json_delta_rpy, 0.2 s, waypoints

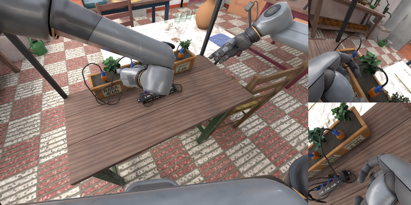R 578 -307 1005, -37 85 -38, 60 -9 -79, 13, tips 17 26 107, 26 67 109, 6 44 75, -13 40 66. L 554 33 991, 87 -15 -46, -5 -97 22, 24, tips 17 -18 108, 26 -74 109, 6 -44 75, -13 -41 66. Base. Camera 124 -8 1331, 59 -6 -80, -10 -100 0

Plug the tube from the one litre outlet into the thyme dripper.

{"right": {"position": {"x": 0.0, "y": 0.4, "z": 0.0}, "rotation": {"roll": -0.1, "pitch": 0.0, "yaw": 0.0}, "thumb": {"thumb_x": -0.3, "thumb_y": 0.1, "thumb_z": 0.0}, "index": {"index_x": 0.2, "index_y": 0.3, "index_z": -0.1}, "middle": {"middle_x": 0.0, "middle_y": -0.2, "middle_z": -0.4}, "ring": {"ring_x": -0.1, "ring_y": -0.1, "ring_z": -0.3}}, "left": {"position": {"x": -44.8, "y": 6.2, "z": 14.8}, "rotation": {"roll": -1.0, "pitch": 0.5, "yaw": -8.0}, "thumb": {"thumb_x": 0.0, "thumb_y": 0.6, "thumb_z": -0.2}, "index": {"index_x": 0.5, "index_y": 0.0, "index_z": 0.0}, "middle": {"middle_x": 0.0, "middle_y": 0.2, "middle_z": -0.6}, "ring": {"ring_x": 0.0, "ring_y": 0.0, "ring_z": 0.1}}}
